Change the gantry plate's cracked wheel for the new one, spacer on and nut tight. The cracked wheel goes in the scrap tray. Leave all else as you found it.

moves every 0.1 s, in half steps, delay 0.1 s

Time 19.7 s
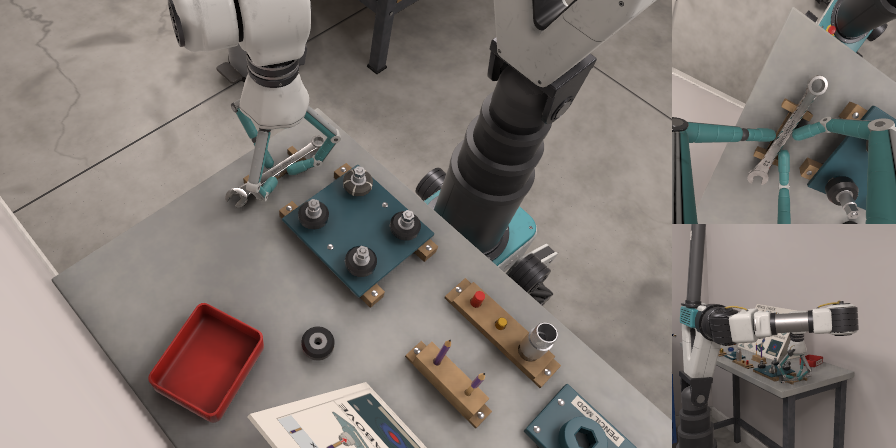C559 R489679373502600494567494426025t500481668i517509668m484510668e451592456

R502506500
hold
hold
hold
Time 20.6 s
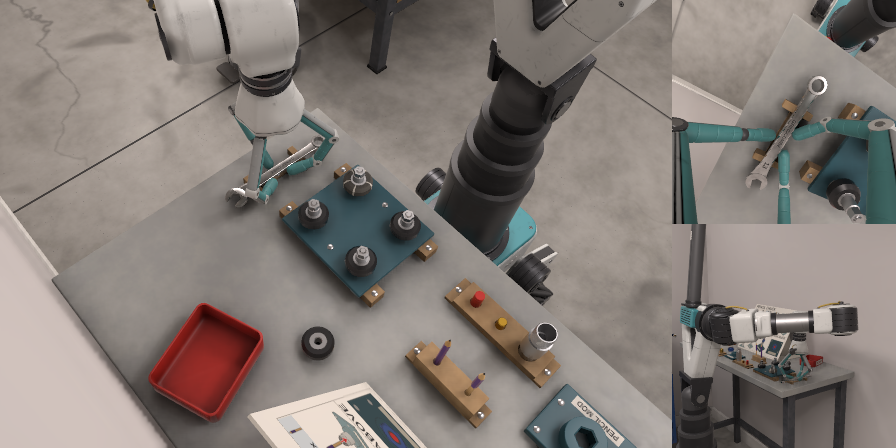C559 R489679373505600497567495426025t500481668i517509668m484510668e451592456

hold
hold
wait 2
Rt500505500i495498500m504497500
hold
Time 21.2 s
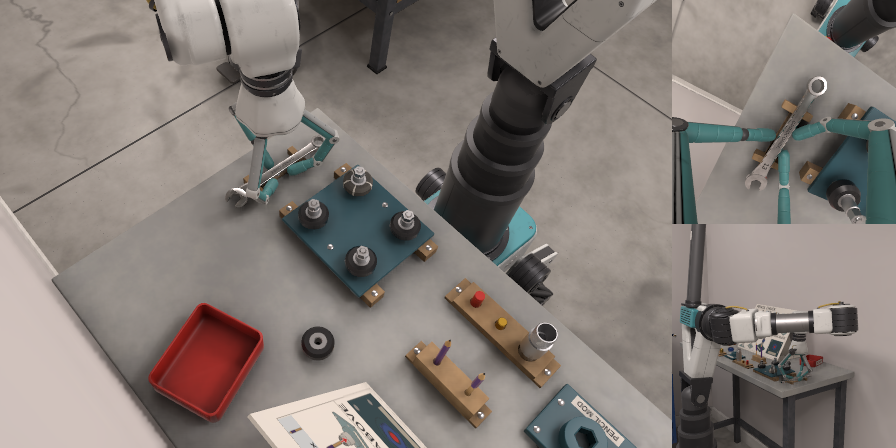C559 R489680373505600497567495426025t500481668i517509668m484509668e451593455

Rt500505500i496498500m504497500
Rt500500499i496497500m505497500
Ri496497500
Ri495496499m505497499
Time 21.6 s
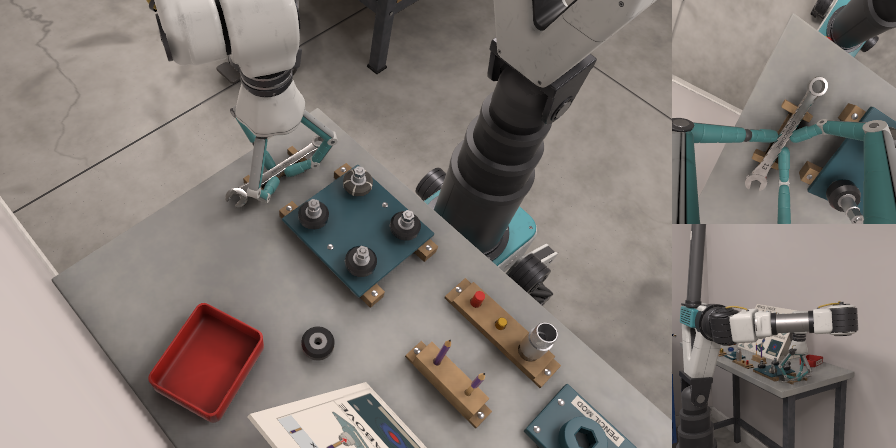C559 R489680373505600497567495426016t500483668i511507668m489507668e451593455

Ri495496499m505497499
Rm500499499
Rt500501499i496497499
Ri496496499
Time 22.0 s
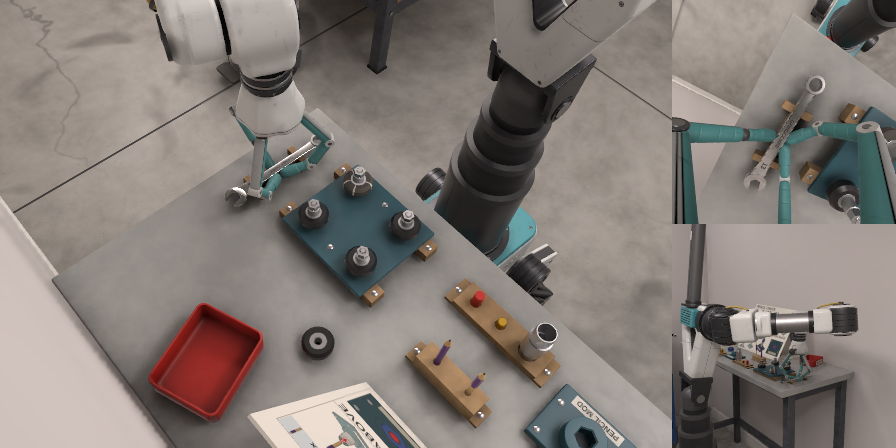C559 R489680373505600497567495426012t500482668i507505668m491506668e451593455

Ri496496500
Rt500503498i498498498m503498498
Rt500506497i496496496m506497497
Rt500508496i494495494m508496496
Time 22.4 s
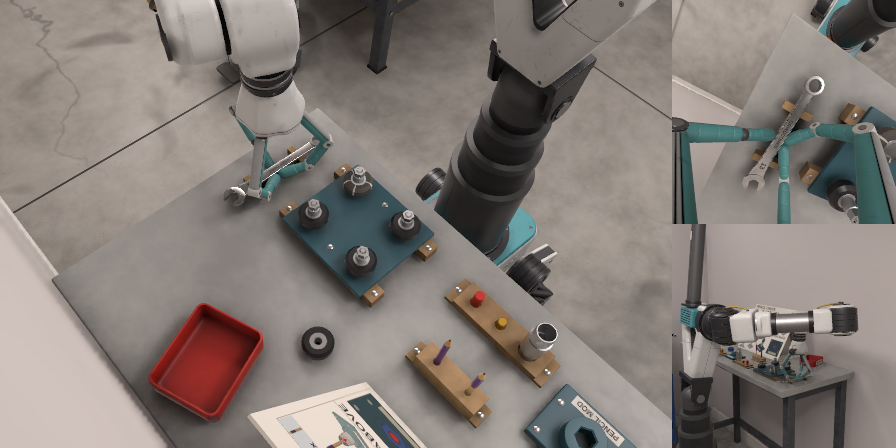C559 R489680373505600497567495426010t500482668i505504668m492505667e451593455

Rt500508496m505496497
Rt500508496
Rt500504499i494497497m506498498
Rm506498498
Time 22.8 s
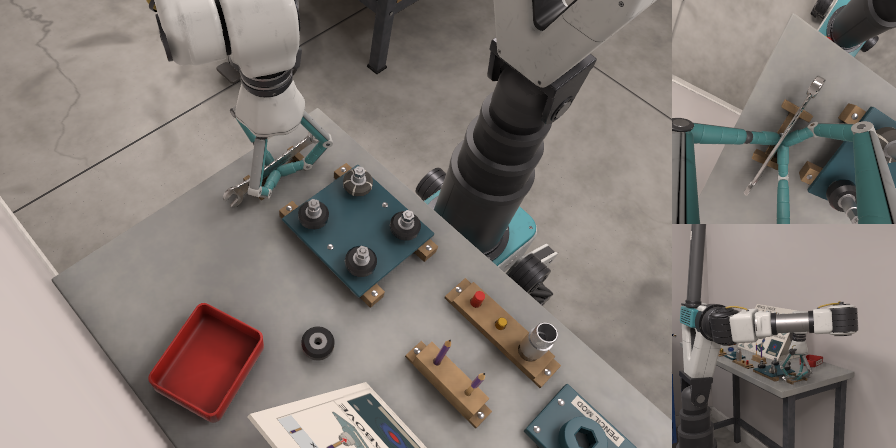C559 R489680373505600497567495426002t500488665i503501666m494502665e451593455

Rt500503499i493497497
Rt500504498m507497497
hold
hold
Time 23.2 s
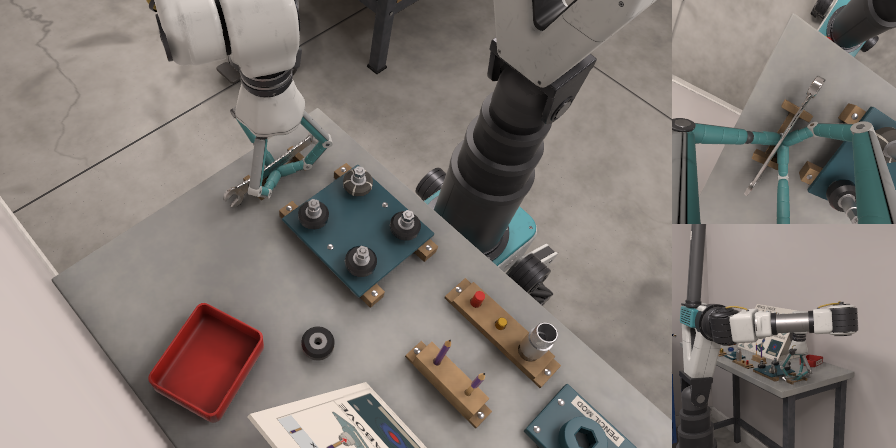C559 R489680373505600497567495426001t500489665i503501666m495502666e451593455

Rt500504499
hold
Ri492497496
Rt500504498
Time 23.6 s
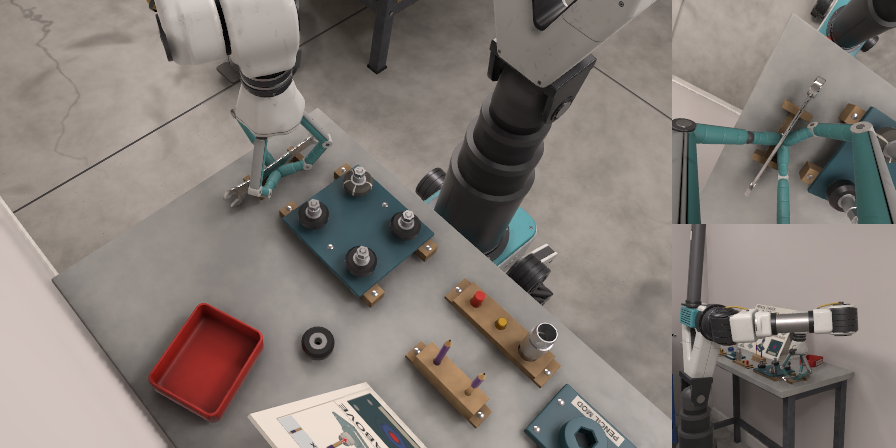C559 R489680373505600497567495426001t500489666i503501667m495502666e451593455

Rt500501499i497499497m503499498
Rt500495501i506504500m495504500
Rt500491502i514509501m488508501
Rt500491502i513508501m488508502
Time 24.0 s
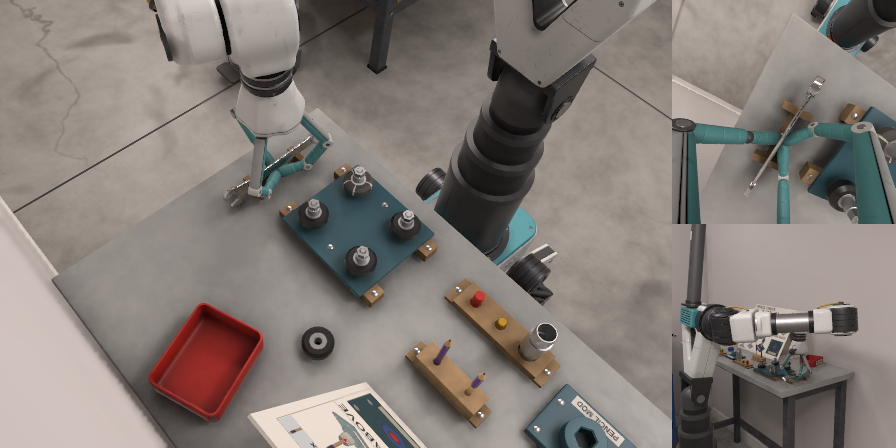C559 R489680373505600497567495426008t500486666i507503666m492504666e451593455

Rt500494501
Rt500498500
hold
Rt500501500
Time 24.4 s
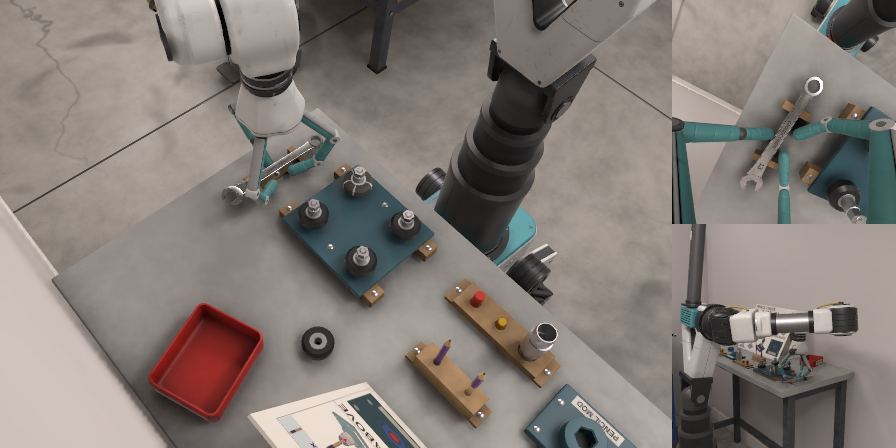C559 R489680373505600497567495426029t500478668i518510668m482511668e451593455

hold
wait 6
R498492500500502500500t500501499i499499499m501499499
R496488502500504500500t500504498i496498498m504497498e501492512
R494492502t500502499i499499499m502499499
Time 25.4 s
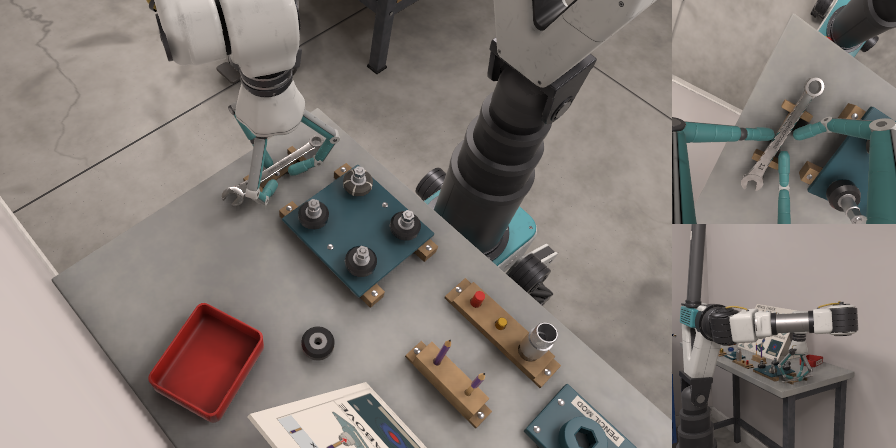C559 R488679373505600497567495426025t500481667i516509667m483509667e451592456

R498500502t500503499i497498499m504498499
R500504500t500499501i501501501m499501501
hold
hold
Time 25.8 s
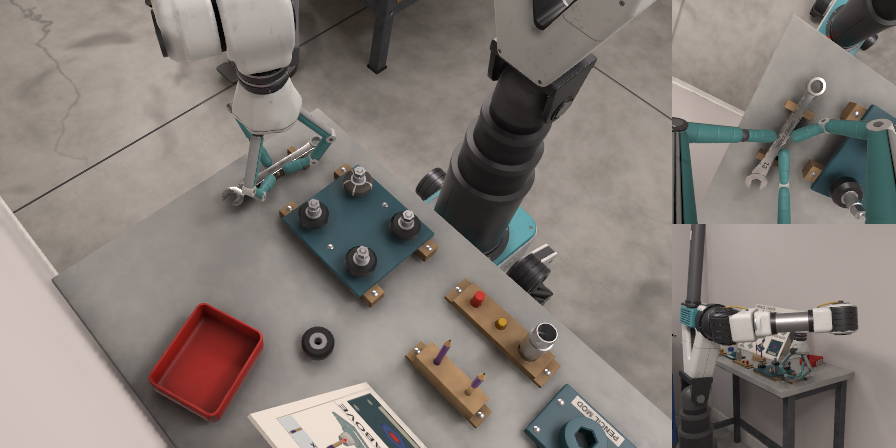C559 R488679374505600497566495425023t500482667i515509666m485509667e451592456

hold
Rt500502500i498499500m502499500
Rt500505500i496498500m504498500
Rm504498500
Rt500500501i496497500m504497500
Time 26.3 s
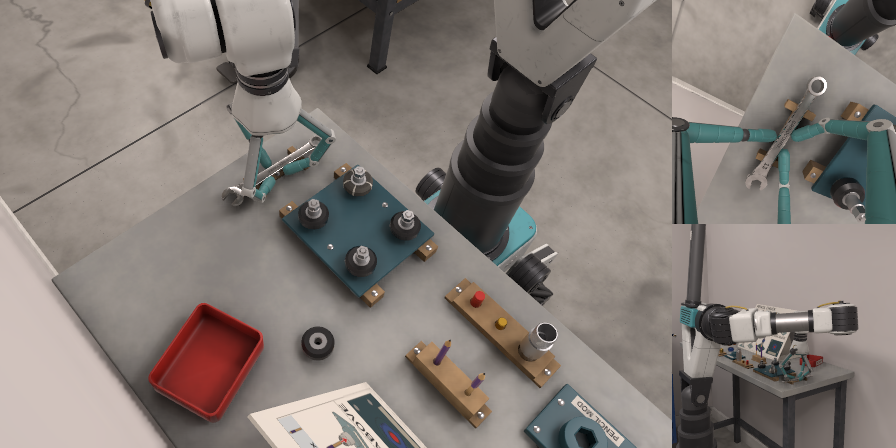C559 R488679374505600497566495425019t500484668i513508667m486508667e451592456

Rt500499500i496497500m504497500
Rm504497500
Ri496497500m504497500
Ri496497500m500499500
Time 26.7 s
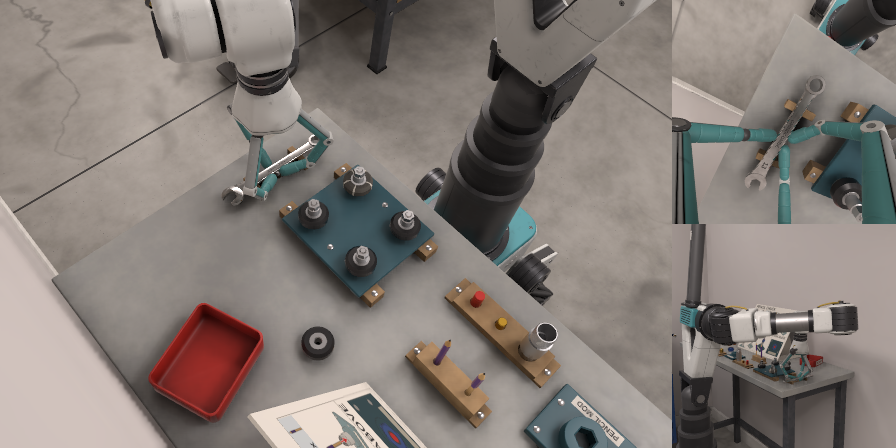C559 R488679374505600497566495425014t500482668i510506667m491506668e451592456

Ri496497500
Ri496497499
Rt500503498i499498498m503498498
Rt500506497i497497497m506496497
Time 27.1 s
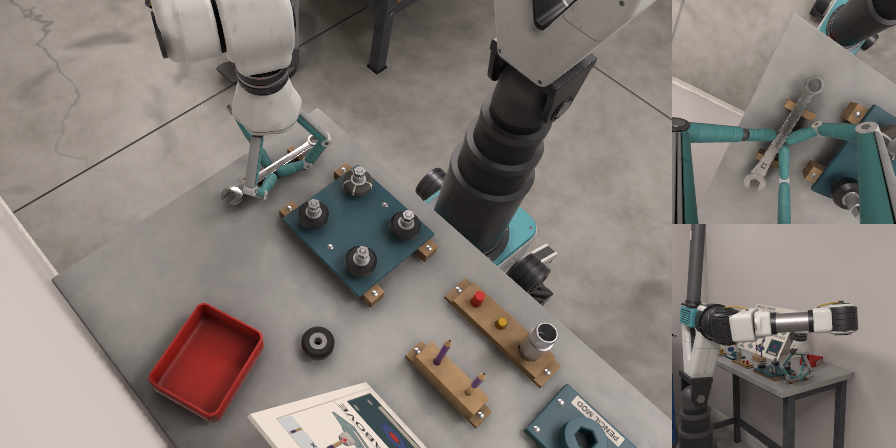C559 R488679374505600497566495425012t500482668i506505668m490506668e451592456

Rt500508495i494495495m508495495
Rm506496497
hold
Rt500507497m503496498
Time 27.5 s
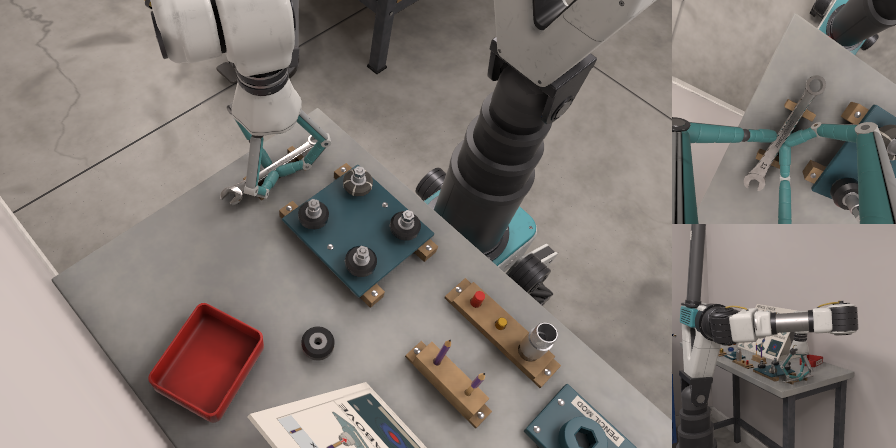C559 R488679374505600497566495425008t500483667i505505666m495505666e451592456

hold
hold
hold
hold
